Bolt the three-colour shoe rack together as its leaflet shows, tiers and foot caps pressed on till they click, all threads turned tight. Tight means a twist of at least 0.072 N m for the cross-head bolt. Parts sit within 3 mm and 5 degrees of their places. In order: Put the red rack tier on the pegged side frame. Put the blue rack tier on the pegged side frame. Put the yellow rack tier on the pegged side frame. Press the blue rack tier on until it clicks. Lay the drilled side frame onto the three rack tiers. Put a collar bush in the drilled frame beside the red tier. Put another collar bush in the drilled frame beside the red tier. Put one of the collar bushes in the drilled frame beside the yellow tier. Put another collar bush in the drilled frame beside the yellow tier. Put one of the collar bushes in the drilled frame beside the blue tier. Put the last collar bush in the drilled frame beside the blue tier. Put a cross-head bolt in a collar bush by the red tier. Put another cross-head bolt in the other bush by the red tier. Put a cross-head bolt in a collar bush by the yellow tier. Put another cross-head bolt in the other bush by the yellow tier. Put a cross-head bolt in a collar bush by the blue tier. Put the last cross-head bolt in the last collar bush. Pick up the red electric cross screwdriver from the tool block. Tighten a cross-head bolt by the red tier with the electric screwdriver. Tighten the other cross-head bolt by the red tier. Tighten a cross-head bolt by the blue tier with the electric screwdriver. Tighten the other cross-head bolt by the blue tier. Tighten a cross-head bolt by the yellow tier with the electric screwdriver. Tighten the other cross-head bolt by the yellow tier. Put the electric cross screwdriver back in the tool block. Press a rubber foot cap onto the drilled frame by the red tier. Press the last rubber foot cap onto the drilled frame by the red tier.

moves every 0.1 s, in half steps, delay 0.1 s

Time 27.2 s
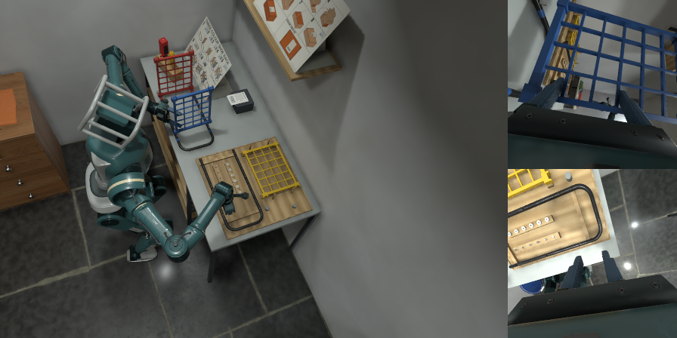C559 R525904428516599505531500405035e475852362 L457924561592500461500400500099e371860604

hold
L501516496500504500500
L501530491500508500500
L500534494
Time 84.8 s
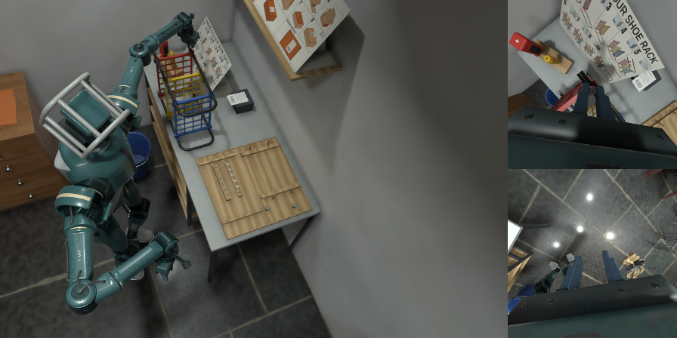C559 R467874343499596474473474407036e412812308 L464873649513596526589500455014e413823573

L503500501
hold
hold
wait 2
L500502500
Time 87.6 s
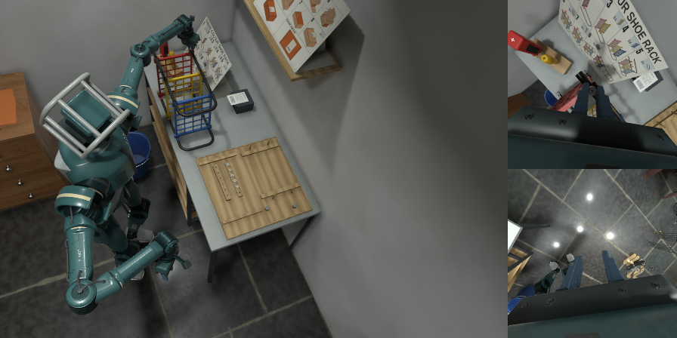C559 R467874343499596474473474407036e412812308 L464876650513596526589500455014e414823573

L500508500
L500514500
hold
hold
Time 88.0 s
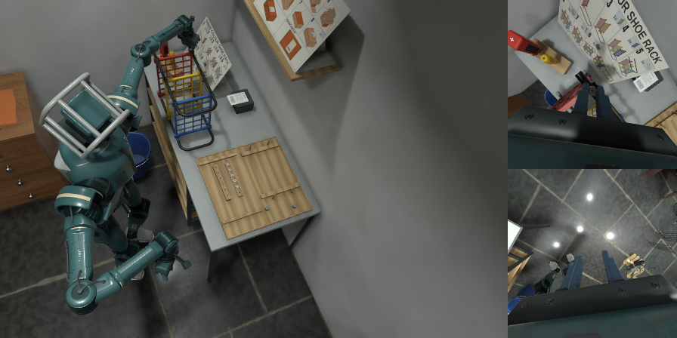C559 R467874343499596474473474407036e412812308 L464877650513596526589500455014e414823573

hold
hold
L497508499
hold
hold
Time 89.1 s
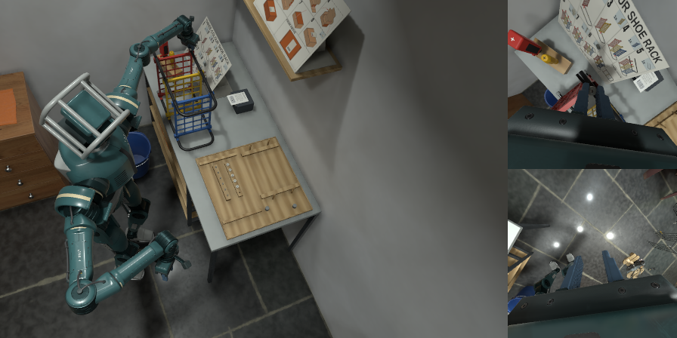C559 R467874343499596474473474407036e412812308 L464876649513596526589500455014e413823573

L500502500
L502510499
L500512500
L500510500
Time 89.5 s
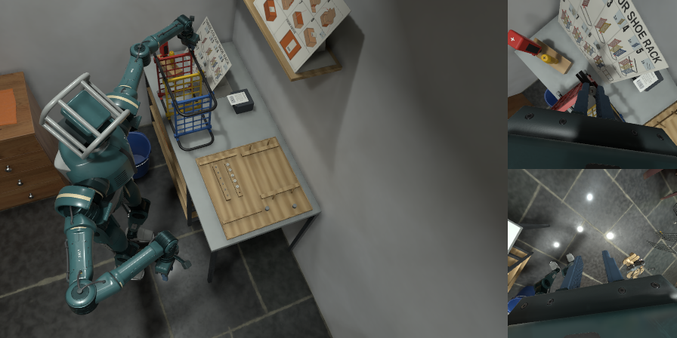C559 R466874343499596474473475407036e412812308 L464876649514595526589500455014e413823573

hold
hold
L501500502
L501492502
L501494502
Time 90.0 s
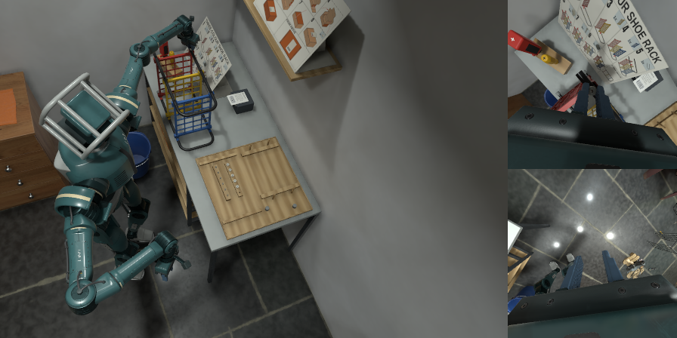C559 R467874343499596474473474407036e412812308 L464876650513596526589500455014e413823573

L499502498
L499510498
L500512500
L500510500
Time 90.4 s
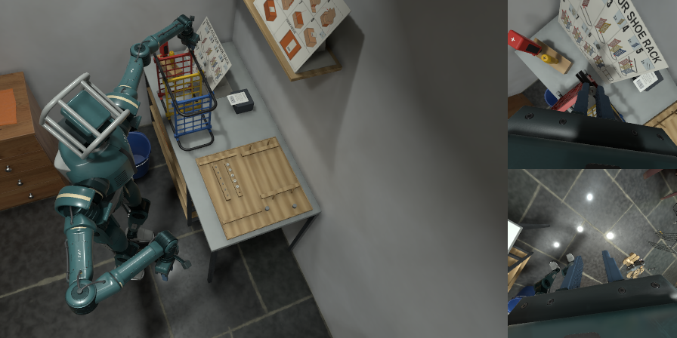C559 R467874343499596474473474407036e412812308 L464876649513596526589500455014e413823573

hold
hold
L499500503
L499492503
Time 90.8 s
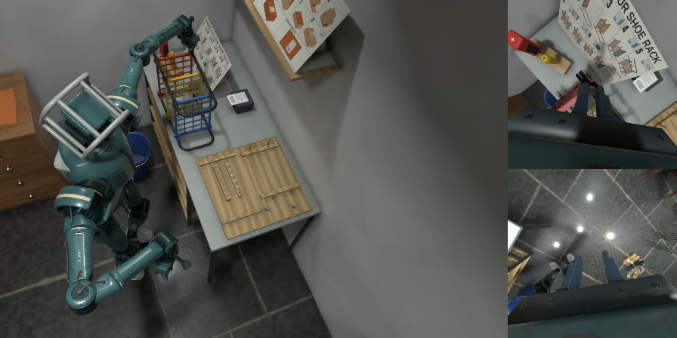C559 R466874343499596474473475407036e412812308 L464876649514595527589500455014e413823573

L501494502
L501502497
L499510498
L500512500
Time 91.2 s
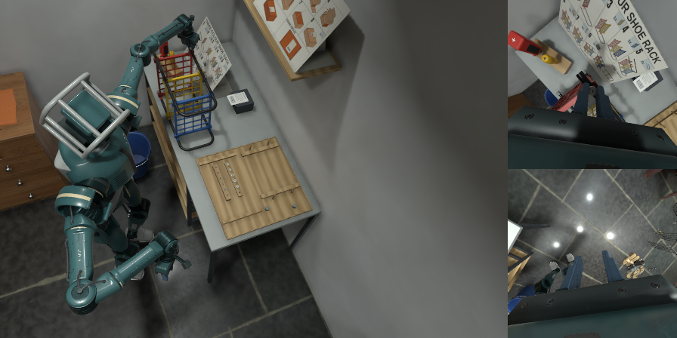C559 R467874343499596474473474407036e412812308 L464876649513596526589500455014e413823573

L501510502
hold
hold
L501500502
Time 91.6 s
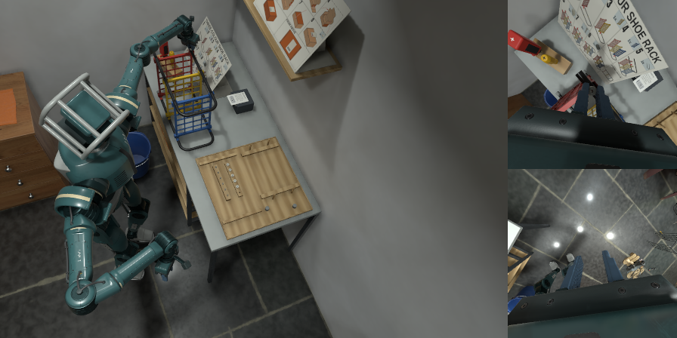C559 R466874343499597474473475407036e412812308 L464876649514595527589500455014e413823573

L501490502
L500480500
L499478498
L500486500
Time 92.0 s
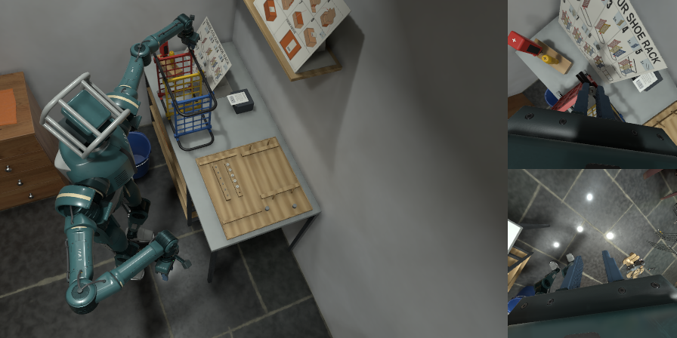C559 R467874343499596474473474407036e412812308 L464874650513596526589500455014e413823573

hold
hold
hold
hold
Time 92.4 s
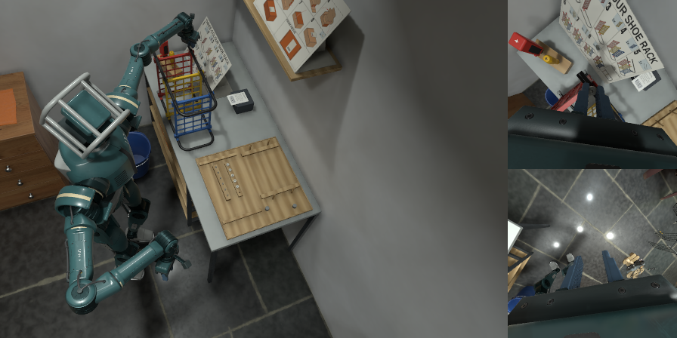C559 R467874343499596474473474407036e412812308 L464873650513596526589500455014e413822573

L500504500
L500510500
L498516501
L498516501
L500514500
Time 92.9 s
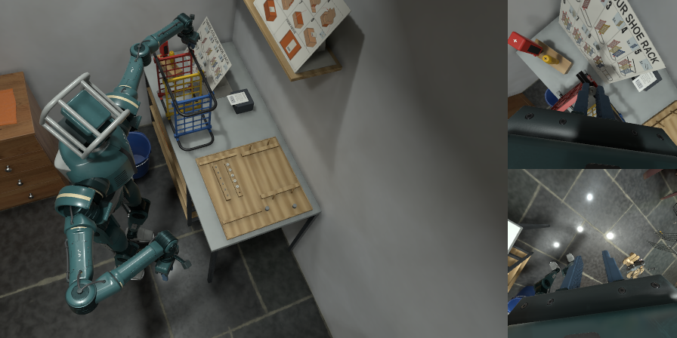C559 R467874343499596474473474407036e412812308 L464875650513596526589500455014e413823573

L501512497
L500512500
L500508500
hold
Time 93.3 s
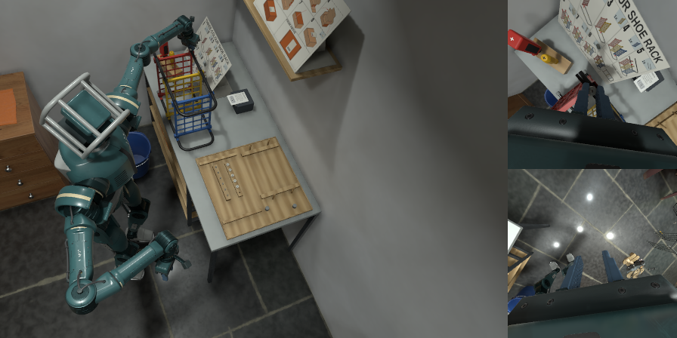C559 R467874343499596474473474407036e412812308 L464878650513596526589500455014e413823573

hold
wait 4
L498502501
hold
hold
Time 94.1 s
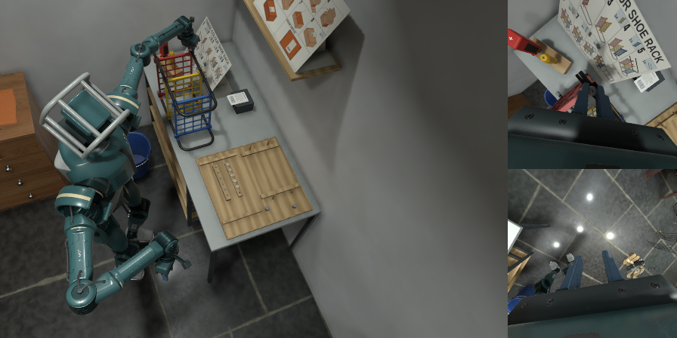C559 R467874343499596474473474407036e412812308 L464878650513596526589500455014e413823573

hold
L500502500
L500504500500500500512
L500504500
hold
L502502499
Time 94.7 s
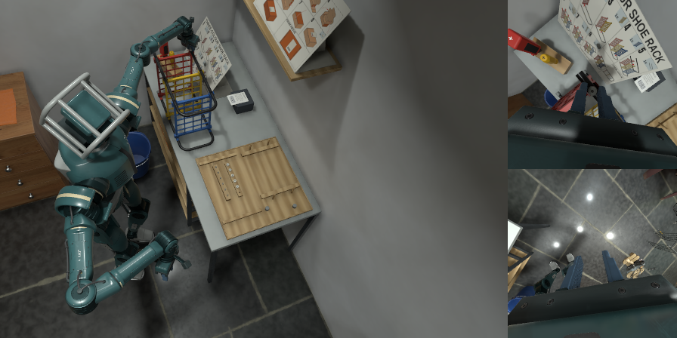C559 R467874343499596474473474407036e412812308 L464878650513596526589500455025e413823573

L502500499
L504482499
L509466495
L528466484499504498500
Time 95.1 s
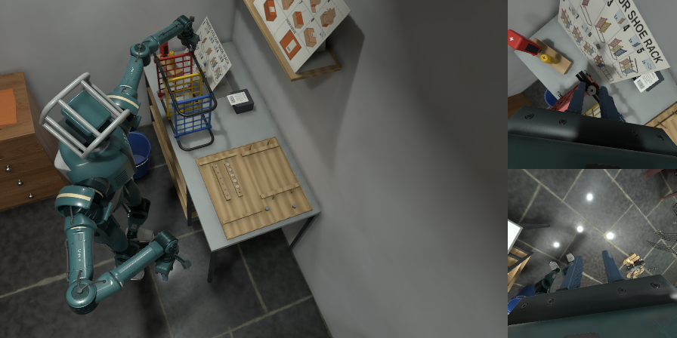C559 R467874343499596474473474407036e412812308 L464875649513596526589500455026e413823573

L553478469498508494503
L579494452496512493500
L591508439494514494500
L593518431492514494500
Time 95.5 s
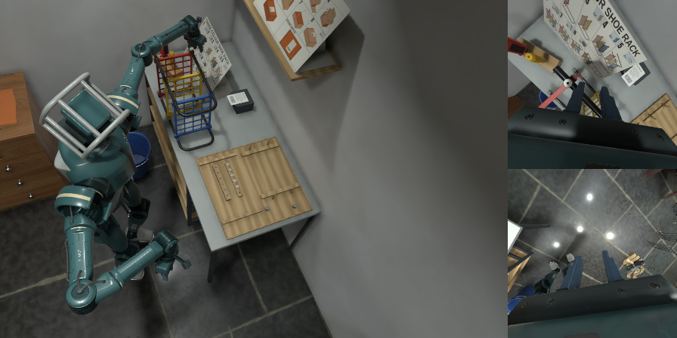C559 R467874343499596474473474407036e412812308 L479873640519596522585495448029e416823573

L589526426490514497500
L583532421489512499500
L580534418487512500500
L572534414486510503500
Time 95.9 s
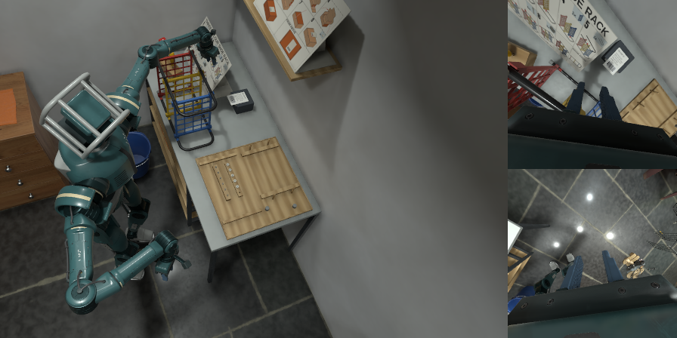C559 R467874343499596474473474407036e412812308 L495878626522597514581491442029e422823572

L570536413487510506500
L567538410488508508500
L562538409491508510500e554506480
L558538409491508511500
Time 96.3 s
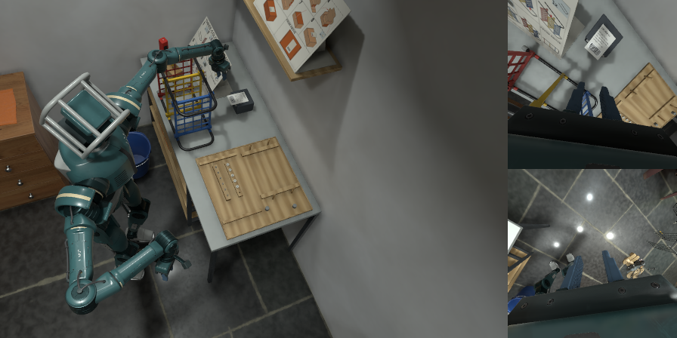C559 R467874343499596474473474407036e412812308 L511887605516599503577489437029e435826568

L557536407492508509500
L555540406494508508500
L552538404498508507500
L548538404500508506500
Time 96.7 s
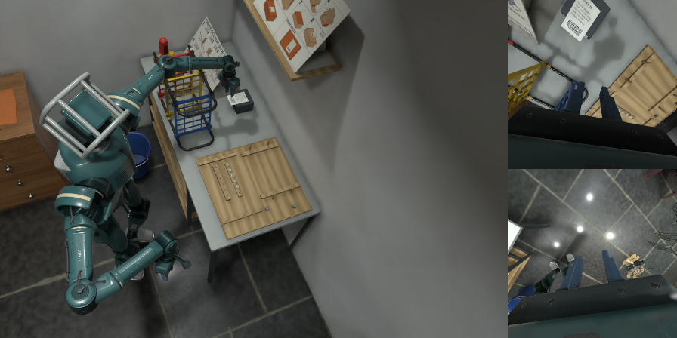C559 R467874343499596474473474407036e412812308 L521894587511599499574491434029e443828564

L545540402500508506500
L541542402499508504500e547512469
L540542400499508504500
L536540399501508504500
